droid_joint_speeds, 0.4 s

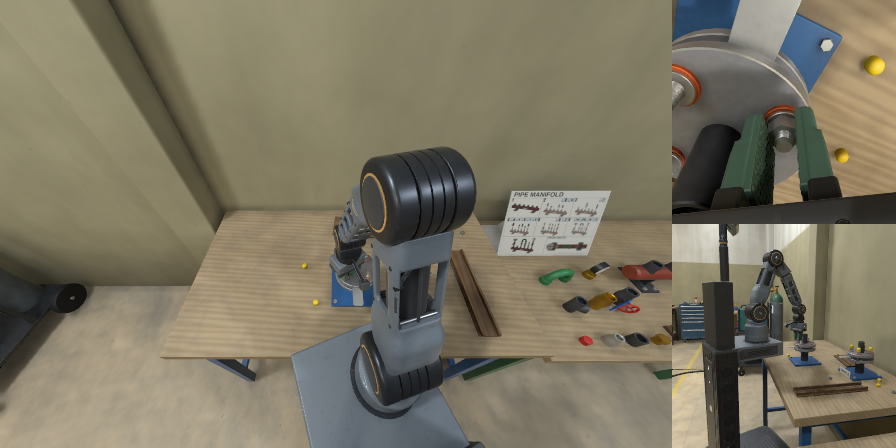R joints 5 13 141 1 26 160, 346 -24 971, 0 1 -100, -24 97 0, 18. Torso joints 583. Base. Head -21 48. Camera 14 138 1610, 63 -24 -74, -36 -93 0

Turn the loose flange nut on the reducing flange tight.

[0.00, 0.00, 0.00, 0.00, 0.00, 0.17, 0.65, 0.000, 0.000, 0.000, 0.000, 0.00, 0.00]
